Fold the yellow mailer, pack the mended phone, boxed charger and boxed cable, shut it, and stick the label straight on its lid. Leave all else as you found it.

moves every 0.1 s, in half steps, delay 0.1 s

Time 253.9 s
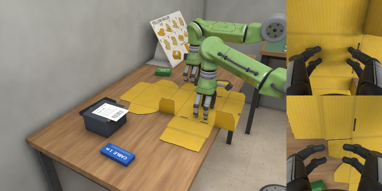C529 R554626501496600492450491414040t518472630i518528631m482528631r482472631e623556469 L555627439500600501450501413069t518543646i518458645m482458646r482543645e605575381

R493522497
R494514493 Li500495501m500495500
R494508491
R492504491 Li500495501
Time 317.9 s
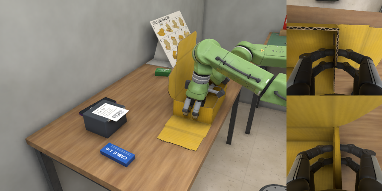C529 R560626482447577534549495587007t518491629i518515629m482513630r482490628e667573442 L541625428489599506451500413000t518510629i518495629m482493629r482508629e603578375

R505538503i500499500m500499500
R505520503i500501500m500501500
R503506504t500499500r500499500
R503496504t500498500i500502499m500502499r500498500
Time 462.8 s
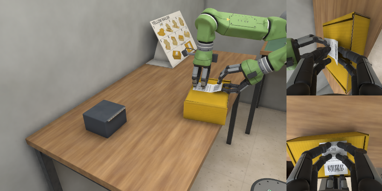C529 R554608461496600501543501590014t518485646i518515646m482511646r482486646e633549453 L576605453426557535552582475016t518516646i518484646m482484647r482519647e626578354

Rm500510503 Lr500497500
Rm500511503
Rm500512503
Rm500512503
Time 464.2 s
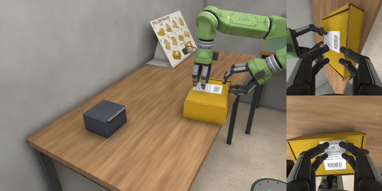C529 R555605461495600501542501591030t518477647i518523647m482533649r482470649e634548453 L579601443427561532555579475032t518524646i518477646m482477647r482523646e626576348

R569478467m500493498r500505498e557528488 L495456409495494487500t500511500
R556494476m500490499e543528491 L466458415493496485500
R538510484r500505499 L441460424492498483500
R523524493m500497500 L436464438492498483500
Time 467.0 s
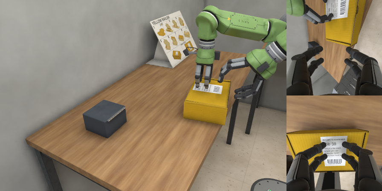C529 R557604460500600500537500593041t518472647i518528647m482528647r482472647e634551453 L568589417438574525569567473059t518538646i518462646m482463647r482538646e639569336

R516430564501500504500
R522444577501500506500
R527458582503500505500
R527468578504500507500
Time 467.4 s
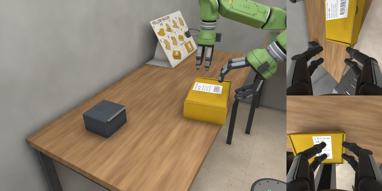C529 R560590475496600501537501593041t518471647i518528647m482528647r482471647e635545457 L568589416438574525569567473059t518538646i518462646m482463647r482538646e639568335

R519482549
R508492519502500502500
R503498504
hold
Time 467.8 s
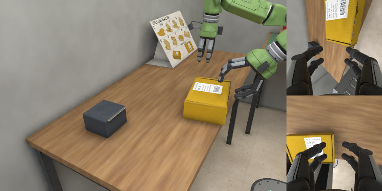C529 R563587484493600502537501593041t518471647i518528647m482528647r482471647e638543460 L568589417438574525569567472059t518538646i518462646m482463647r482538646e639568336

hold
hold
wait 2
L504500497
hold
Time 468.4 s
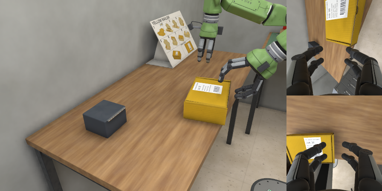C529 R563587484494600502537500593041t518471647i518528647m482528647r482471647e638543460 L568589417438574525569567473059t518538646i518462646m482463647r482538646e639568335

L504498499
hold
hold
L502500500
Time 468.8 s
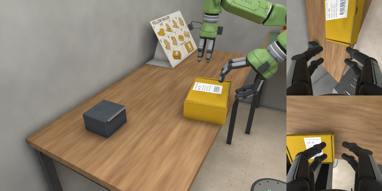C529 R563587484494600502537500593041t518471647i518528647m482528647r482471647e638543460 L569589416438574525569567473059t518538646i518462646m482463647r482538646e639568335

hold
hold
hold
hold
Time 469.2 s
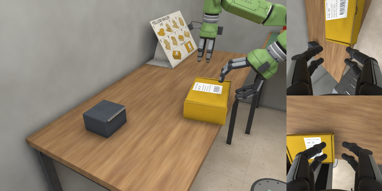C529 R563587484494600502537500593041t518471647i518528647m482528647r482471647e638543460 L569589416438574525569567473059t518538646i518462646m482463647r482538646e639568335

hold
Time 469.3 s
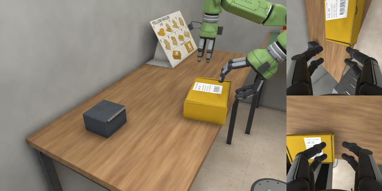C529 R563587484494600502537500593041t518471647i518528647m482528647r482471647e638543460 L569589416438574525569567473059t518538646i518462646m482463647r482538646e639568335

hold
hold
hold
hold
R502498500
done
